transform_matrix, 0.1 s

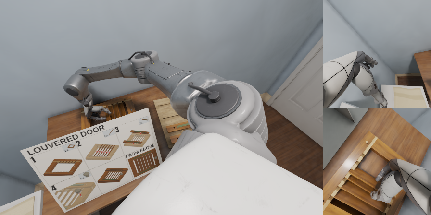R 631 -267 49, -38 -57 -73, 41 60 -69, 21, tips 14 25 134, 16 75 136, 7 49 68, -11 46 60. L 583 305 578, 0 0 -100, -100 0 0, 104, tips 9 10 133, 25 -112 135, 6 -113 135, -11 -113 131. Base. Head -54 50. Camera 103 -62 690, 38 -52 -77, -81 -59 0
right matrix: -0.831 0.409 -0.378 0.631 0.557 0.602 -0.573 -0.267 -0.007 -0.686 -0.728 0.049; gripper: 0.021; thumb: 0.014 0.025 0.134; index: 0.016 0.075 0.136; middle: 0.007 0.049 0.068; ring: -0.011 0.046 0.060
left matrix: 0.000 -1.000 -0.002 0.583 -1.000 0.000 0.000 0.305 0.000 0.002 -1.000 0.578; gripper: 0.104; thumb: 0.009 0.010 0.133; index: 0.025 -0.112 0.135; middle: 0.006 -0.113 0.135; ring: -0.011 -0.113 0.131
base: 0.000 0.000 0.000
head: -0.941 0.870

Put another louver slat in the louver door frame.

right matrix: -0.831 0.408 -0.379 0.631 0.557 0.602 -0.572 -0.266 -0.005 -0.687 -0.727 0.069; gripper: 0.028; thumb: 0.013 0.020 0.134; index: 0.016 0.081 0.136; middle: 0.007 0.047 0.075; ring: -0.011 0.044 0.066
left matrix: 0.000 -1.000 -0.001 0.583 -1.000 0.000 0.000 0.306 0.000 0.001 -1.000 0.578
head: -0.939 0.869
